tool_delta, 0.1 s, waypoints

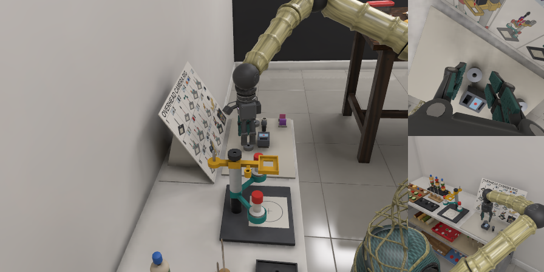R 100 685 1022, 0 100 -1, -8 1 100, 52. Camera 1529, -4 55 83, 100 8 0

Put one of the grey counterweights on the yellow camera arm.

R499500502499500500500
